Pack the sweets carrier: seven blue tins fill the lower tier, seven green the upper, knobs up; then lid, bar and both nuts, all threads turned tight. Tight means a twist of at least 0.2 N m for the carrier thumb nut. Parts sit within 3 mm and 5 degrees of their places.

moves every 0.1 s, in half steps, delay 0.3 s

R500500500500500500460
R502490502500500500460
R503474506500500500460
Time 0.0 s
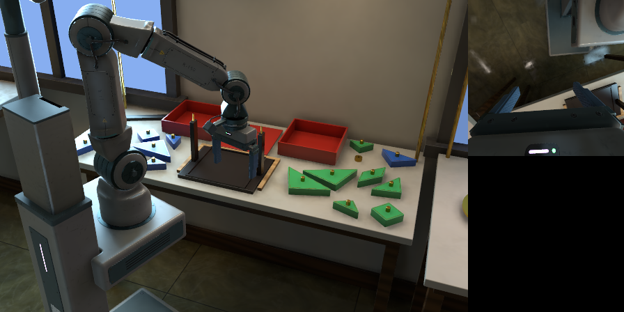C530 R501677541500600500424500564110e421580536

R517476530500504500460
R538494562500512500500
R555516592500520500500
R563528605500528500500
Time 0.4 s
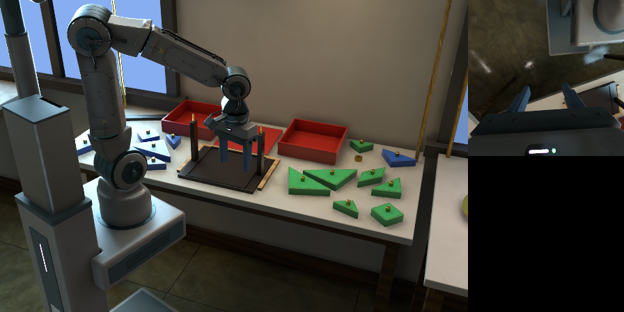C530 R501674542500600500424500565050e420580535

R567534612500534500500
R568540614502538500500
R568542614502542500500
R568540614502546498500
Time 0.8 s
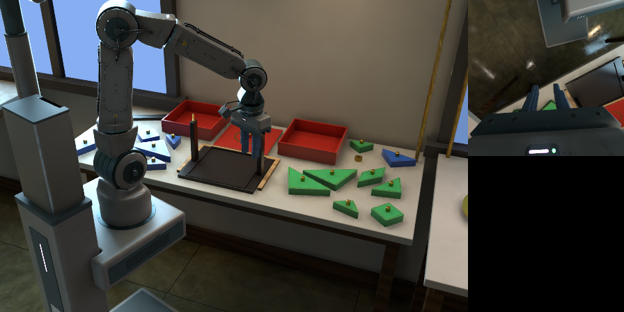C530 R513677562500600499436500577030e433580548

R568540614500548498500
R567542612500548498500
R569542612502548498500
R568540614502548498500e557570592
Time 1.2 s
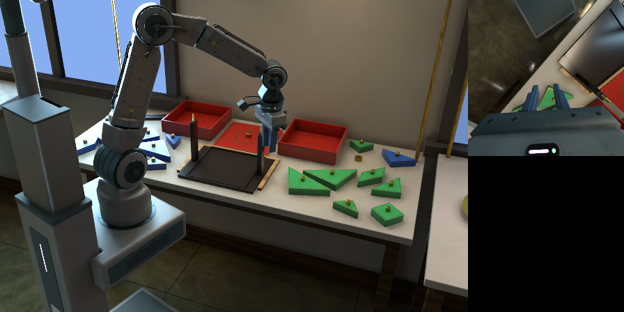C530 R529686586500600500464500593030e450586568

R568540614502546500500
R566542614500544500500
R569542610500542498500
R569542610502538498500
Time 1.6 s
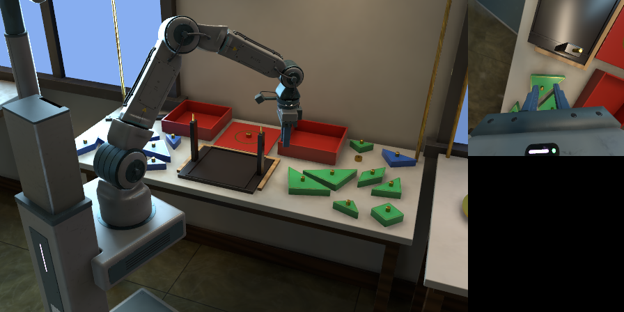C530 R543695610500600500499500600030e463599588

R563544603502532498500
R559544593502526498500
R541540567502518498500
R524536535
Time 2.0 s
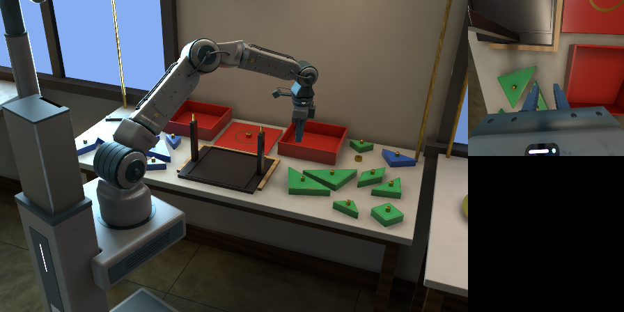C530 R558704634500600500528500596030e476620604

R511524513
R504510504500500500500
hold
hold
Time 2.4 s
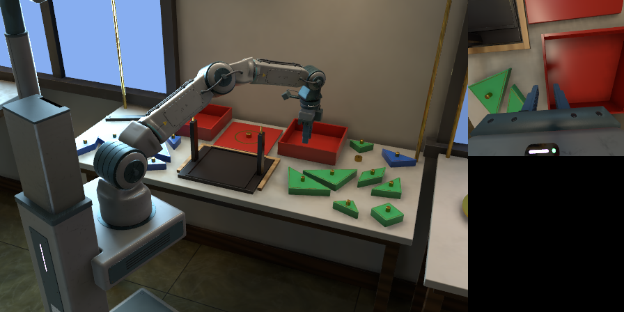C530 R566712646500600500538500593030e487639608

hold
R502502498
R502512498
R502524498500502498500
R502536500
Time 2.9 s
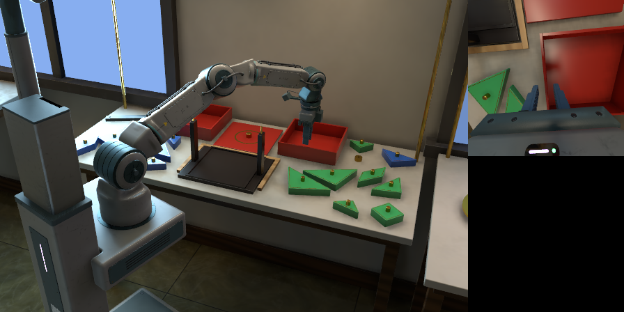C530 R566713647500600500538500593030e487641609

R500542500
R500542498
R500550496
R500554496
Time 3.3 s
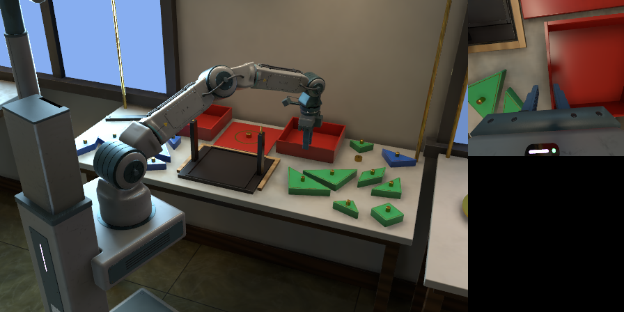C530 R566718647501600500538499592030e488642609

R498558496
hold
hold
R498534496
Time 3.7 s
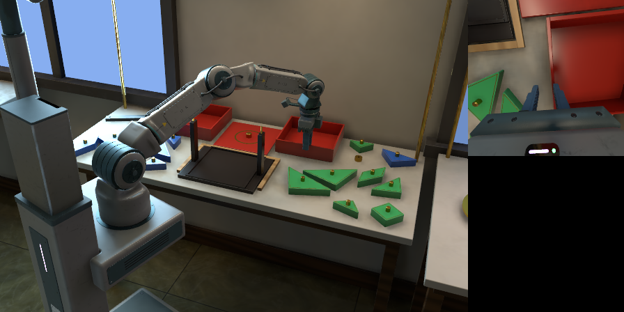C530 R566718647503600503538496592029e488642609

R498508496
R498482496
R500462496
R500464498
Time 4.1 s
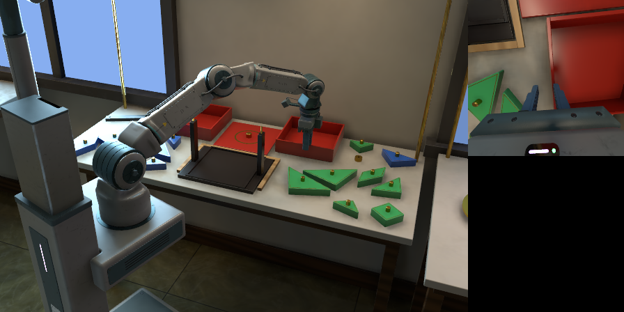C530 R566718647502600503538497592030e487641609

R500486500
hold
hold
R496482500
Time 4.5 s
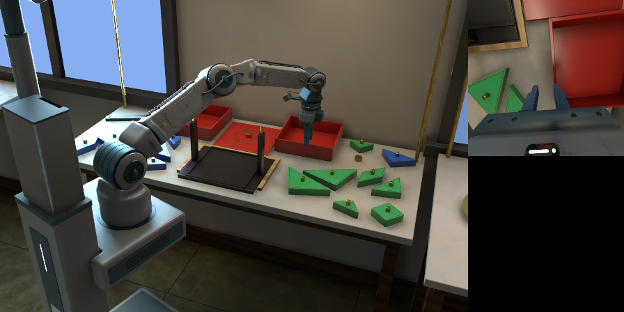C530 R566713646501600500539499592030e487640608

R487468505
R458468516e462464516
R427478528e435448527
R399486542
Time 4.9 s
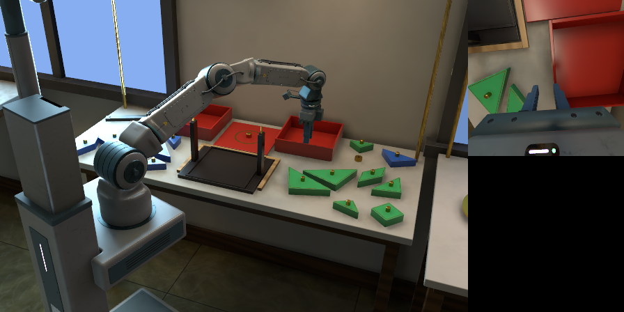C530 R566710646501600500539500592030e487639608

R387492546
R380498548
R380500548
R380502548
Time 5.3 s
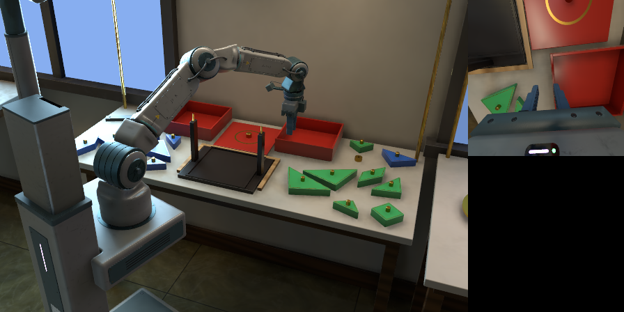C530 R549706653501600500539499592030e475629613

R380504548
R378504547
R379502545e424484512
R380502548e427488510
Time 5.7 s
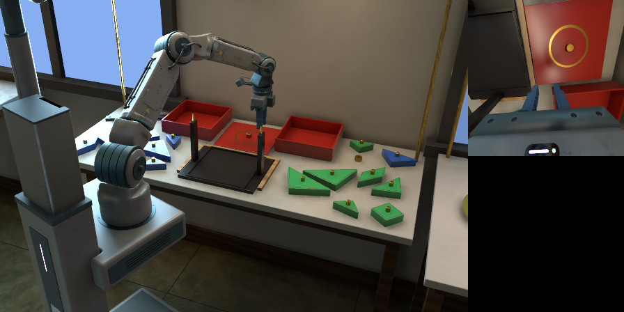C530 R523706664501600500539499592030e456619616

R380504548500500502500e433492509
R381504546
R380504548
R380504548
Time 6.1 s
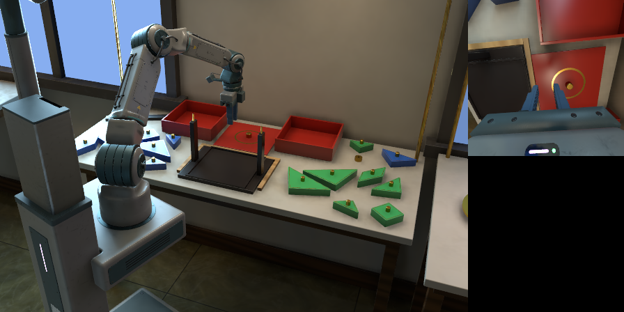C530 R497707675501600500539499592030e439614618

R383506546
R395510541
R414516533
R448522521
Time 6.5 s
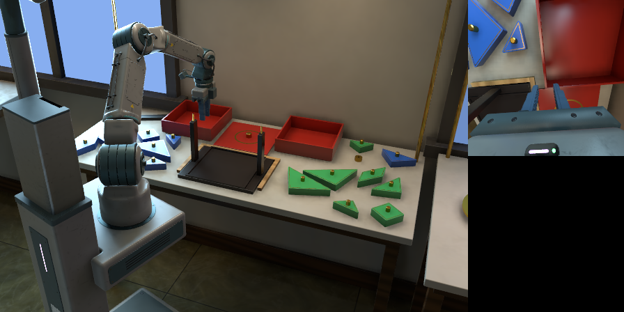C530 R471708686501600500539499592030e425614619

R477524510
R494514503
R500506500
hold
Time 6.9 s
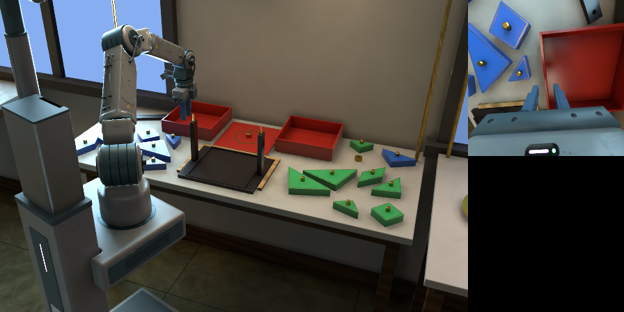C530 R455712692501600500539500592030e417616621

hold
R500512498498498500500
R502524498
R502536498
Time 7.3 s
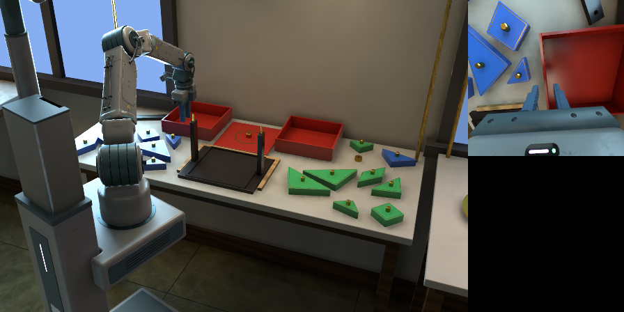C530 R455713692501600500539499592030e417617622

R500542498
R500540500
R500532500
R500520500
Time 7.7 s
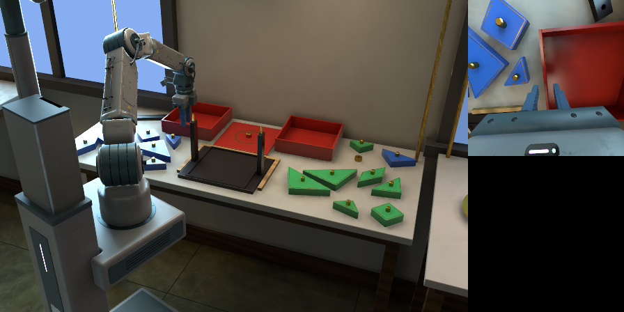C530 R455719692501600499538500593030e417619624

R500512500
R500506500
hold
hold
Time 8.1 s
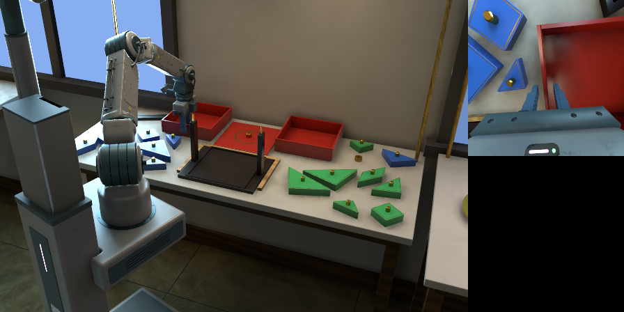C530 R455725692501600499538500593030e417622626

hold
R500500500500500500470
hold
hold
hold
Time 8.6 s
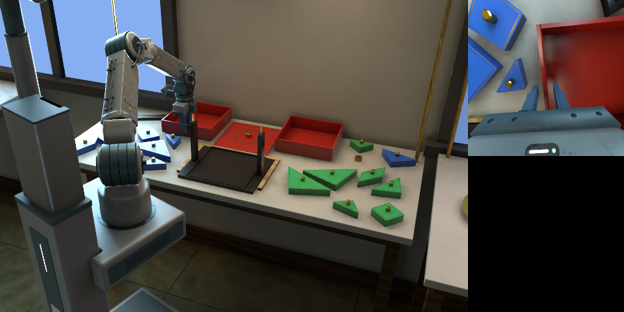C530 R455726692501600500538500593030e417622626

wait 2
R502474498
R504446496e496478485
R526422487e501464474
R547414473
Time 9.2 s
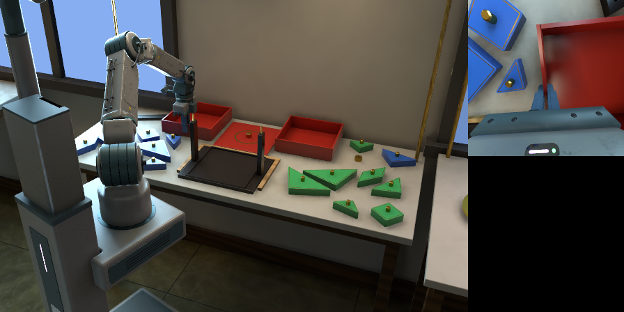C530 R455726692501600500538500593006e417622626

R573434455
R588462445
R597488442
R599502440
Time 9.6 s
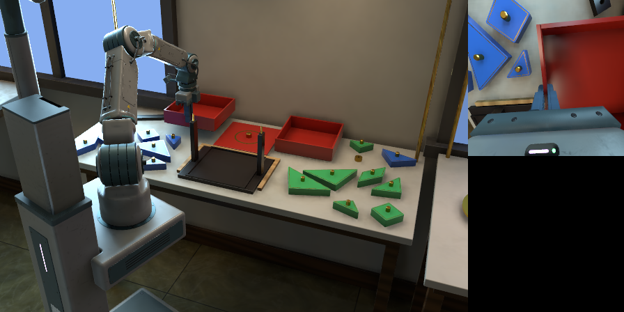C530 R460712689500600499538501593006e418616621

R595510438
R592514433
R581516422
R570516413
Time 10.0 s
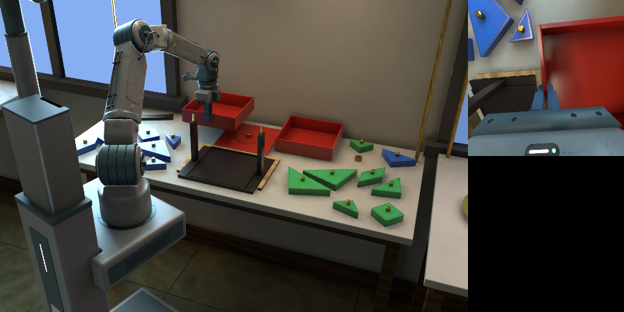C530 R480708676500600499538501593006e428610616

R545514402
R521516394e508466461
R493514391502500498500e495460455
R471512392
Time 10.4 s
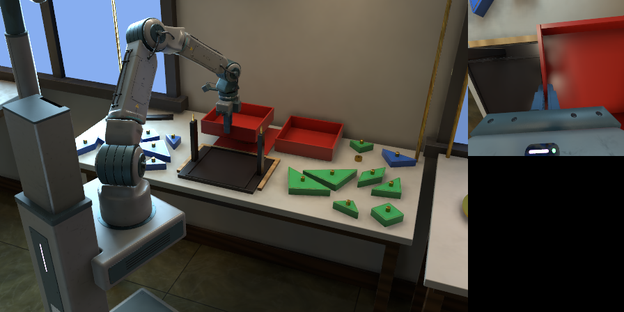C530 R498711659500600499538501593006e438608612

R459510393
R459510393
R461512397
R460510403
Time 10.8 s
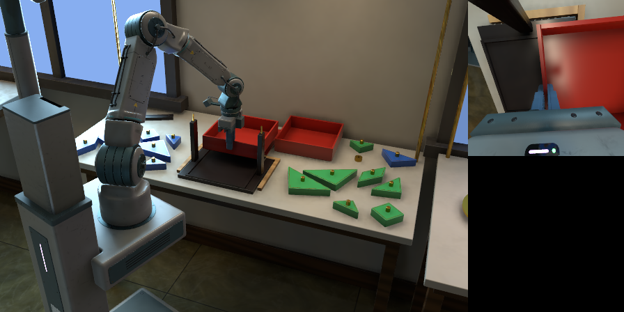C530 R497715636501600499538500593006e438599603

R470508424
R481504450
R490502477
hold
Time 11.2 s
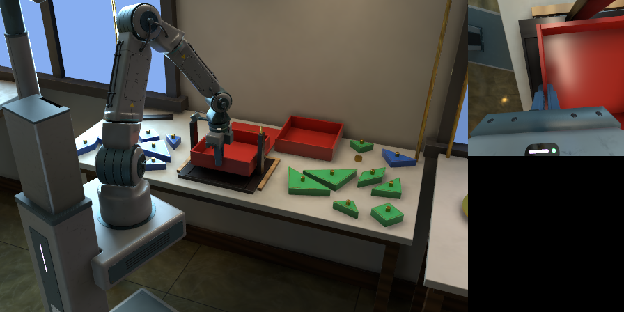C530 R488718613501600499538501593006e436591590

R500498500
hold
hold
R498498502
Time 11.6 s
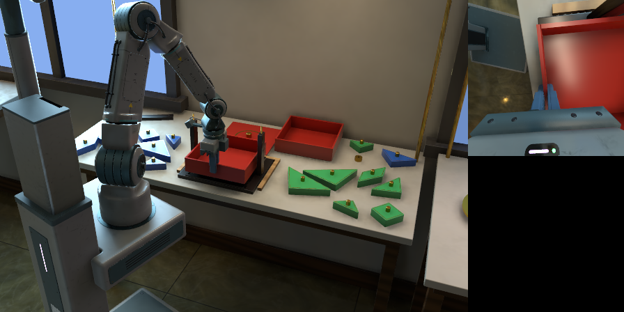C530 R485719606500600499538501593006e436589586

hold
R496498502
R496498502504500498500
R496500502
R498500502
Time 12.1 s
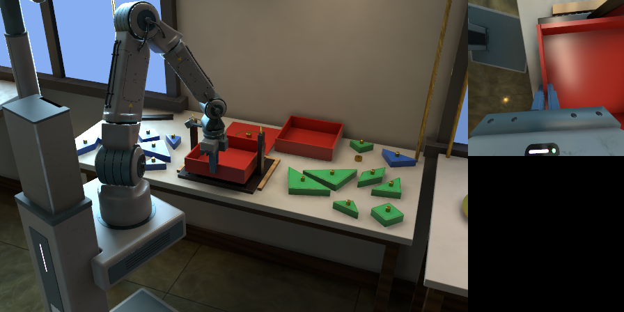C530 R484719607500600499538501593006e436589586

hold
hold
hold
R498500500
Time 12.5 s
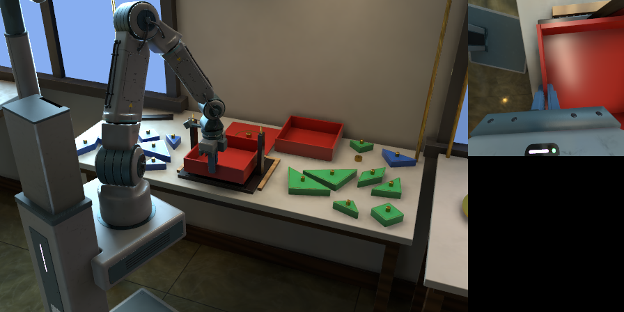C530 R484719607501600500538500593006e436589586

R498504500504500498500
R500506500
R500506502
R500508502
R500508500
